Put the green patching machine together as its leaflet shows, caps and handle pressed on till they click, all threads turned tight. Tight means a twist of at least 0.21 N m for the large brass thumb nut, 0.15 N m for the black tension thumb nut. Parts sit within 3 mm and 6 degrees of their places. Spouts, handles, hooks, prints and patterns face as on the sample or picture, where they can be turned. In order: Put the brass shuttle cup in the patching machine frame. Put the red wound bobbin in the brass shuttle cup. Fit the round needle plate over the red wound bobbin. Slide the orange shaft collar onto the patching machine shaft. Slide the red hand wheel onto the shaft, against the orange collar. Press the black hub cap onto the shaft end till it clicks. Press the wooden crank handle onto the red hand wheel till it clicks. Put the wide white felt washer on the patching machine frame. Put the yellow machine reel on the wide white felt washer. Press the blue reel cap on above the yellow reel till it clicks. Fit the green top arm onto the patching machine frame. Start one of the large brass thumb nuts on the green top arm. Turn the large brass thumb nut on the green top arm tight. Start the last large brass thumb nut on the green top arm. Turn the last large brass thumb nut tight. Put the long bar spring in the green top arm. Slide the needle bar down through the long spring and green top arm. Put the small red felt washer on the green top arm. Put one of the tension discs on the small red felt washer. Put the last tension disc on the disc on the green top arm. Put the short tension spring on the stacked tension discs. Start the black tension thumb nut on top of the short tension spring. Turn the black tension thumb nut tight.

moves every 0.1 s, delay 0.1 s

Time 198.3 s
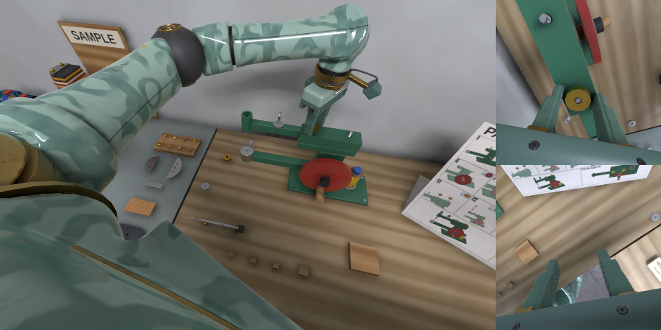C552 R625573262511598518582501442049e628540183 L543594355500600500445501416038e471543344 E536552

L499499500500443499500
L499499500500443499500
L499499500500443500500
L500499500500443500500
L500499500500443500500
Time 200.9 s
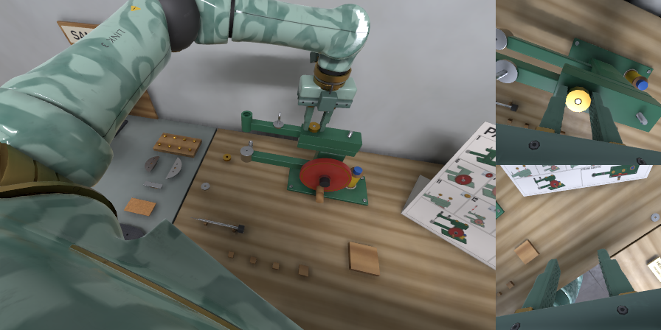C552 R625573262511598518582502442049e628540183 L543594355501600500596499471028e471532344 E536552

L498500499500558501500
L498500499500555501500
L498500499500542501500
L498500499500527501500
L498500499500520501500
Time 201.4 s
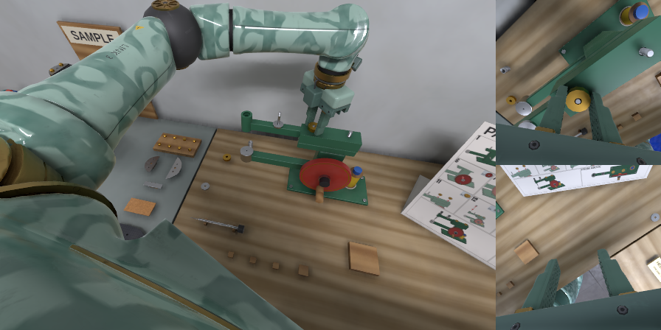C552 R625573262511598518582502442049e628540183 L543594355501600500537500407028e471538344 E536552

L498500499500519501500
L498500499500519501500
L498500499500521500500
L498500499500534500500
L498500499500549501500
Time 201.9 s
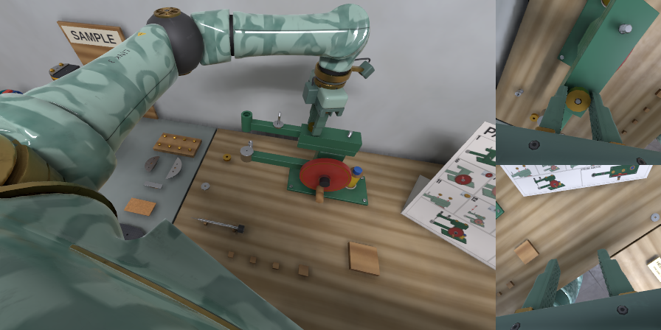C552 R625573262511598518582502442049e628540183 L543594355501600500500500400028e471541344 E536552

L498500499500556501500
L498500499500557501500
L499500499500557500500
L499500500500557500500
L499500500500557501500
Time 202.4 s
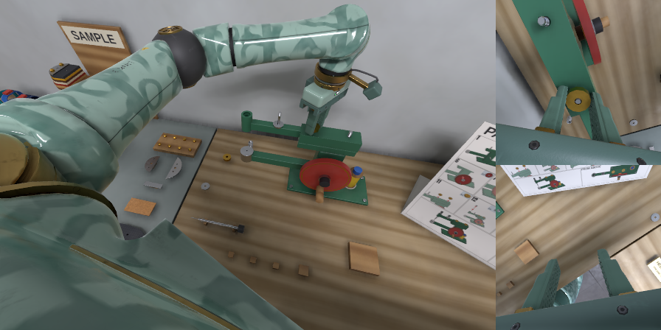C552 R625573262511598518582501442049e628540183 L543594355501600500415501447028e471548344 E536552

L499500500500557501500
L499500500500556501500
L500500500500557501500
L500500500500557500500
L500500499500558500500
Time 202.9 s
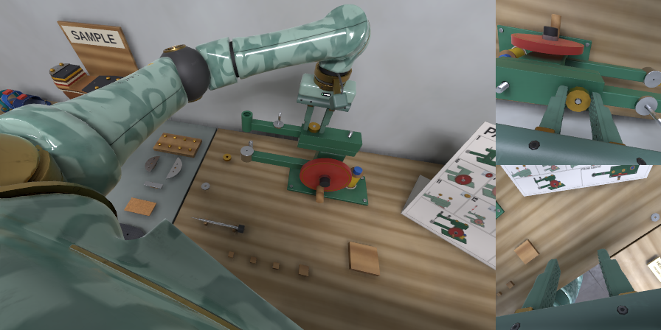C552 R625573262511598518582501442049e628540183 L543594355500600500412500547028e473554342 E536552

L501500499500557500500
L501500499500557500500
L501500499500557500500
L501499498500553500510e506515494
L501499498500534500500
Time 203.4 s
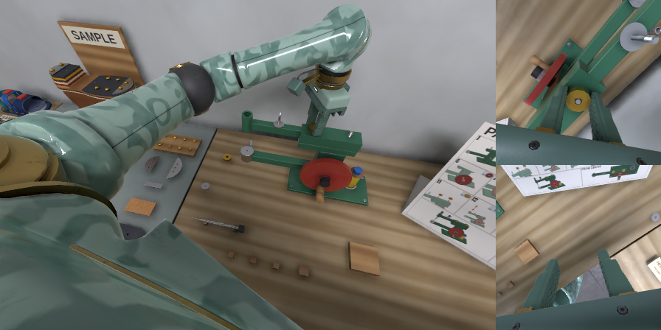C552 R625573262511598518582501442049e628540183 L542595355500600500496500600028e475561340 E536552

hold
hold
hold
hold
L501500499500496500500
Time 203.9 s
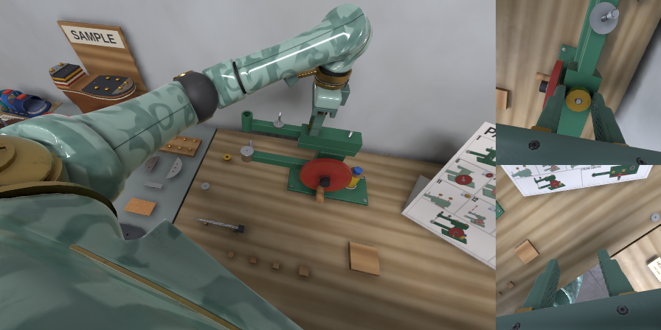C552 R625573262511598518582501442049e628540183 L542594355500600501516499599038e475562339 E536552

L500500500500477500500
L500500500500456499500
L499499500500445499500
L499499500500443500500
L499499500500443500500
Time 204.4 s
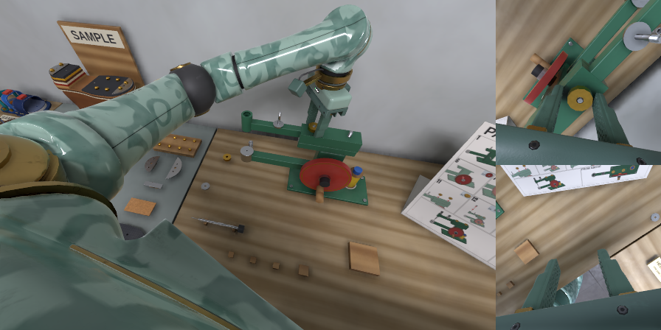C552 R625573262511598518582501442049e628540183 L543594355501600500454500589038e474556341 E536552

L500500500500443499500
L499500500500443499500
L499499500500443500500
L500499500500443500500
L500499500500443500500e499491501
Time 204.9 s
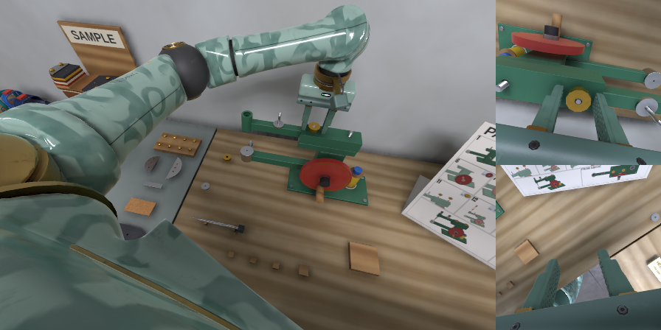C552 R625573262511598518582501442049e628540183 L543594355500600500400500505038e472549343 E536552

L499500499500443500500
L499499499500443500500
L499499500500443500500
L500499500501443499500
L500500500501443499500
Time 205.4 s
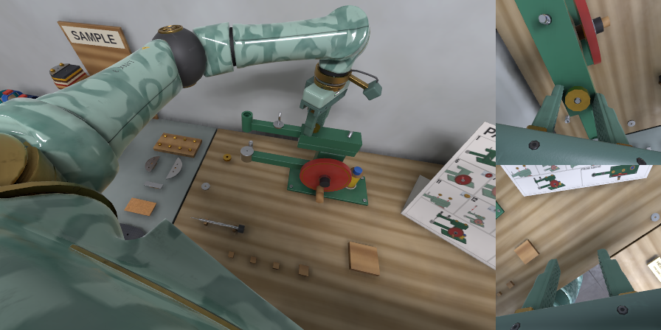C552 R625573262511598518582501442049e628540183 L543595355500600500445500416038e471543344 E536552

L499500500500443500500
L499499500499443500500
L500499500500444499500
L500499500500443499500
L499499499500443500500
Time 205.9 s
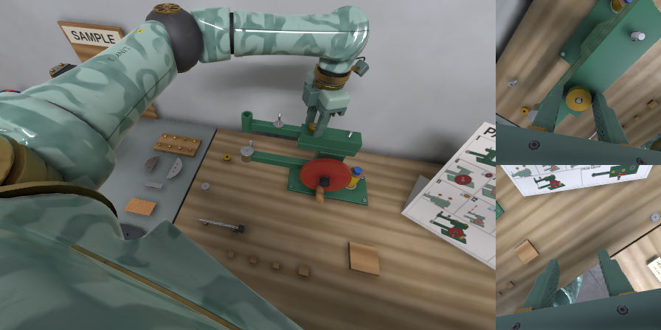C552 R625573262511598518582501442049e628540183 L543595355501600501544500410038e471536344 E536552

L499499499500443500500
L500499500500443499500
L499500500500443499500
L499500500500443500500
L499499500500443500500
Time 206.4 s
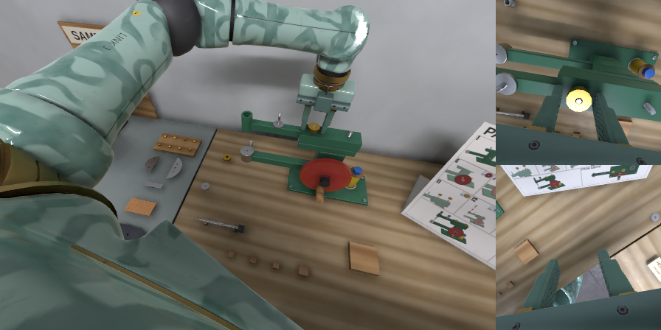C552 R625573262511598518582501442049e628540183 L543595355501600500600499493038e472529343 E536552

L500499500501446500500
L500499500501466500500
L499499500500488500500
L499499500500498499500
L500500500500500499462
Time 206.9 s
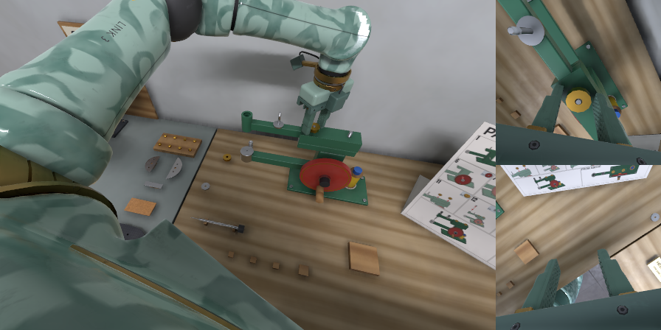C552 R625573262511598518582501442049e628540183 L543595355500600500585500553038e473526343 E536552

hold
L499499499
hold
hold
hold
L499499499500524501500
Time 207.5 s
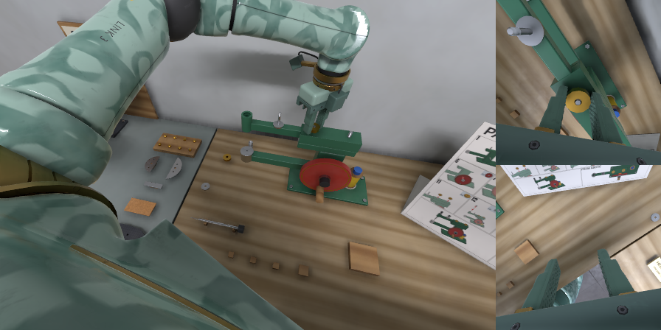C552 R625573262511598518582501442049e628540183 L543595355501600501585499553029e472526343 E536552

L499499499500547501500
L499500498499556501500
L499500498499557501500
L499500498500558501500
L498500498500558501500
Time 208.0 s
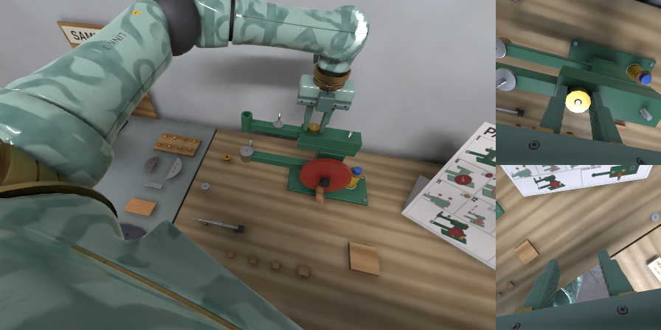C552 R625573262511598518582502442049e628540182 L543595355501600501592499461029e471533344 E536552

L498500498500557501500
L498500498500558502500
L498500498500558502500
L498500498500558501500
L498500499500557501500
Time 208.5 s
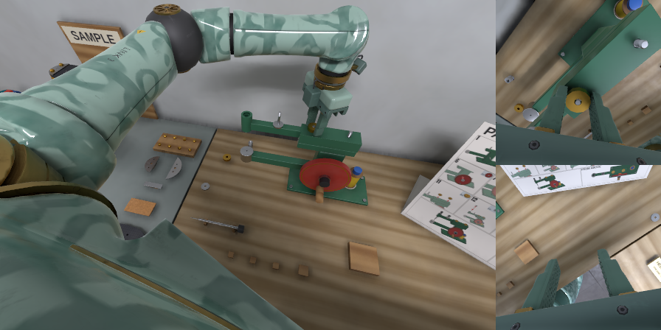C552 R625573262511598518582502442049e628540183 L543595355501600500513500401029e471540344 E536552

L498500499500558501500
L498500499500558501500
L498500499500558501500
L498500500500557501500
L498500500500557501500
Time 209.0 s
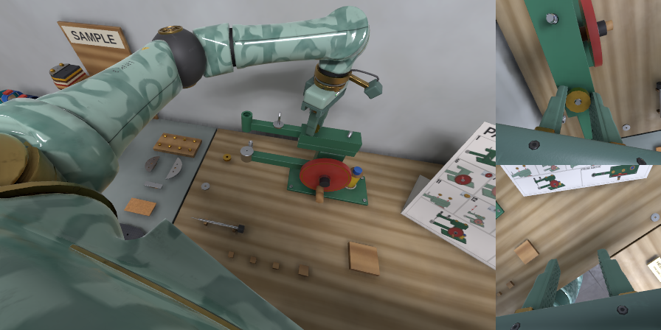C552 R625573262511598518582502442049e628540183 L543595355501600500420501439029e471547344 E536552

L499500500500557501500
L499499500500557501500
L499499500500556501500
L500499500500557501500
L500499500500557500500
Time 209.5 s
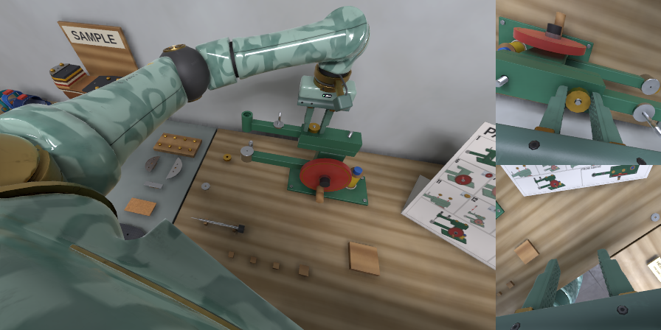C552 R625573262511598518582501442049e628540183 L542595355500600500408500538029e472553342 E536552

L501499500500557500500
L501499500500557500500
L500500500500500500500
hold
L499500499
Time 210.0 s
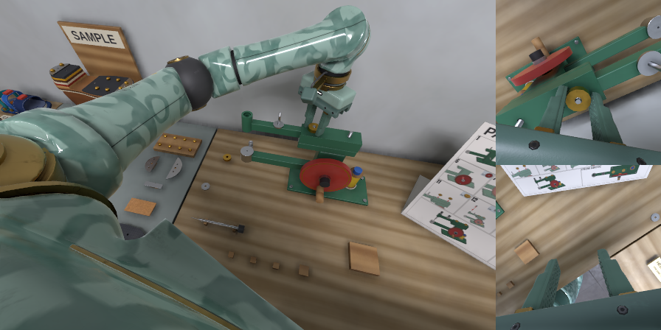C552 R625573262511598518582501442049e628540183 L542595355500600500431500572029e473555342 E536552

hold
hold
L499500499500501500500
L499500499500505500500
L499500499500508500500
L499500499500506500500
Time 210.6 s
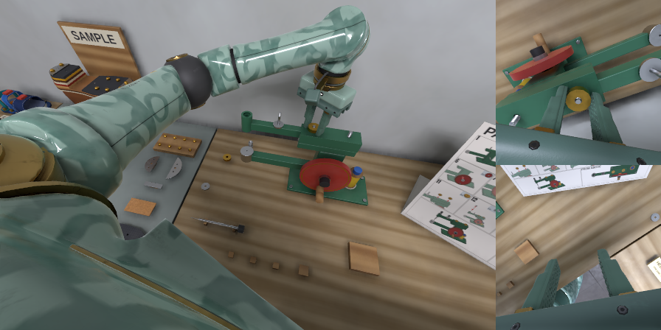C552 R625573262511598518582501442049e628540183 L542595355500600500435500576029e473556342 E536552

hold
hold
L499500499500507500500
L499500499500513500500
L499500499500516500500
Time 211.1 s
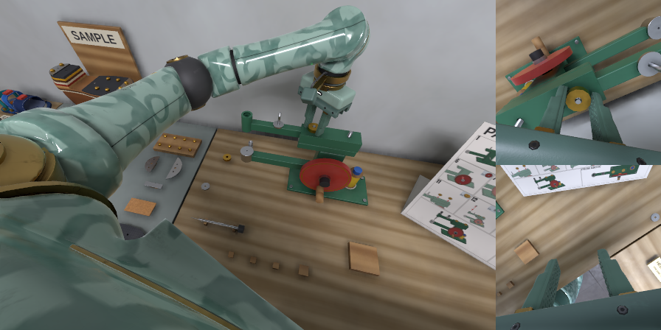C552 R625573262511598518582501442049e628540183 L542595355501600500443500582029e473556342 E536552

L500500499500515500500
L500500499500509500500
hold
hold
L500500499499508500500
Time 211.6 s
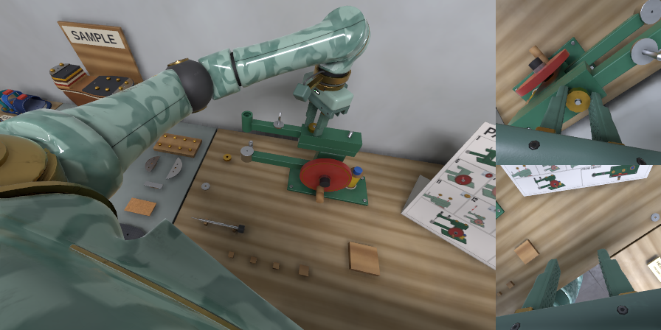C552 R625573262511598518582501442049e628540183 L542595355500600500455500589027e473557341 E536552

L501500499499516500500
L501500499500519500500
L501500499500518500500
L501500499500512500500
L501500499500506500500
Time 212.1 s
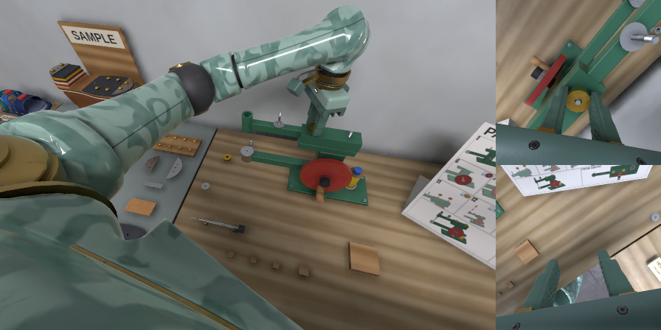C552 R625573262511598518582501442049e628540183 L542595355500600500479500598027e474559341 E536552

hold
hold
L500500498500502500511
hold
hold
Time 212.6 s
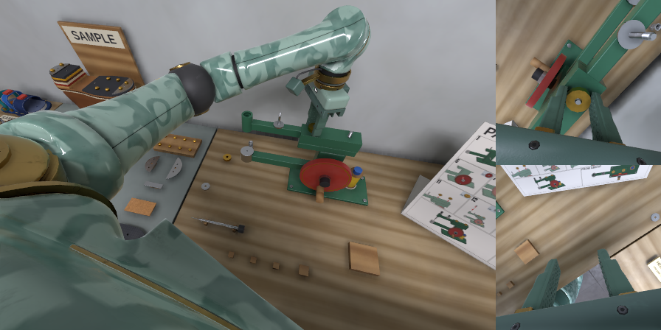C552 R625573262511598518582501442049e628540183 L542595355500600500481500598038e474559341 E536552

L500499500
L500493500
L500482500
L496469502500497500511
L489459504500492500500
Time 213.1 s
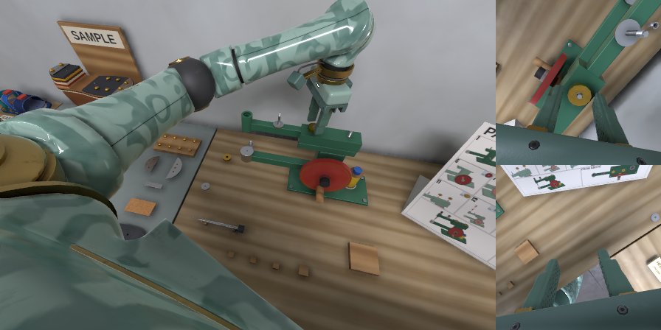C552 R625573262511598518582501442049e628540183 L542588355500600500480500598049e474554342 E536552

L480455507500483500500
L471457511500470500500
L465462513500460500500
L462468514500456500500
L459475516500456500500
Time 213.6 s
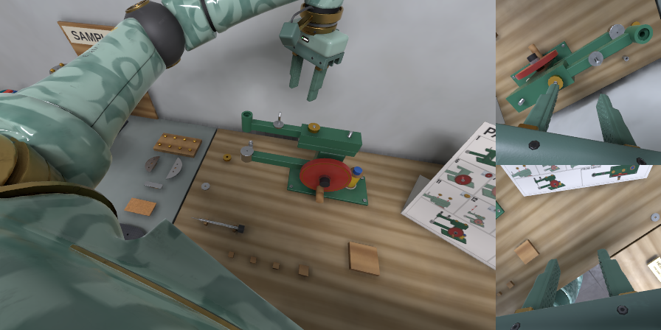C552 R625573262511598518582502442049e628540183 L527567361501600501432500573049e459534346 E536552

L455482517500456500500
L453492517499455500500
L454503517499456500500
L456514516500456500500
L461525514500456501500
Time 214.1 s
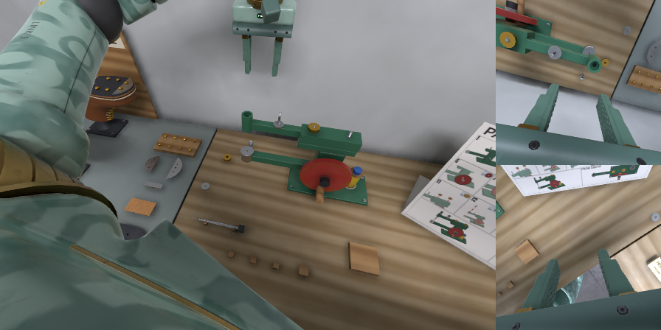C552 R625573262511598518582502442049e628540183 L504566369501600500400501500049e438528344 E536552

L466533512500456501500
L472539510500456500500
L477543508500457500500
L480547506500457500500
L483551505500463500500
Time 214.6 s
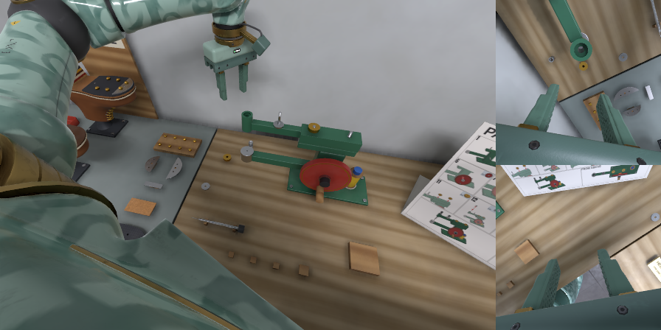C552 R625573262511598518582502442049e628540183 L489587374501600500431501428049e425536341 E536552

L486555504500473500500
L488558504500484500500
L491560503
L493561502
L495560501
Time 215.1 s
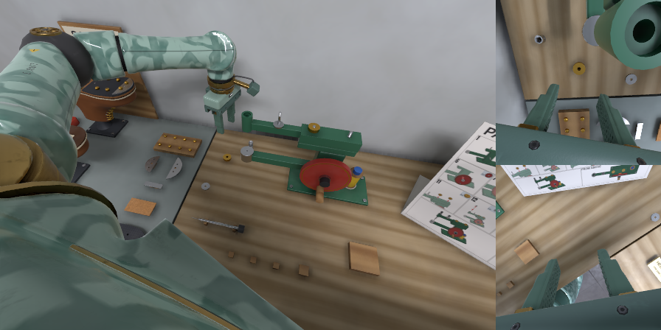C552 R625573262511598518582501442049e628540183 L483618376501600499454500411049e423548340 E536552

L497555500
L498547500
L499538500
L500527500
L500516500
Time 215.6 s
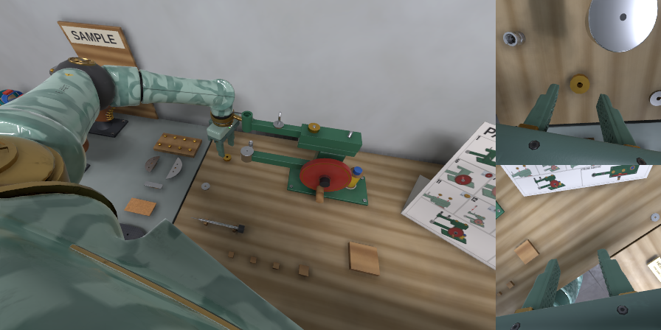C552 R625573262511598518582501442049e628540183 L482642377501600500453500412049e427558339 E536552

L500507499
hold
hold
L500499500
hold
hold
L500499500
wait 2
